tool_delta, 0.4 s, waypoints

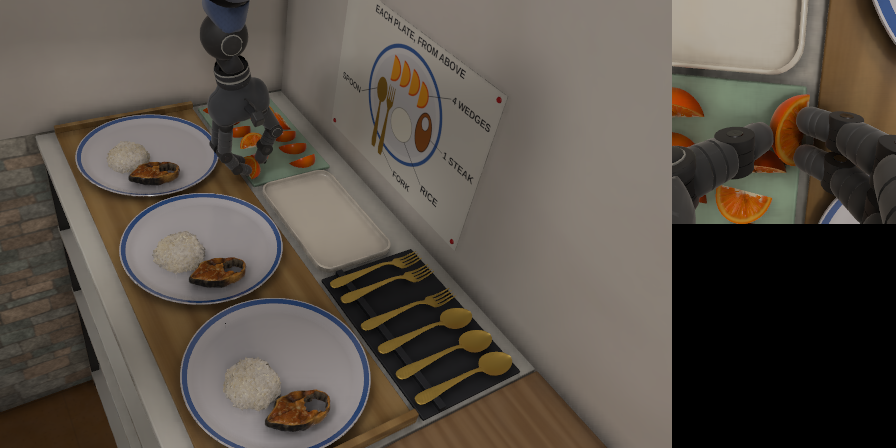R -74 726 991, 19 98 11, -85 21 -49, 15, tips 0 -19 177, 15 18 178, -15 19 178. Base. Camera 771, 8 66 75, 99 -12 0

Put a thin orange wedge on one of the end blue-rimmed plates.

R501497486500500500485t500504499i500496499m500496498 B500500500
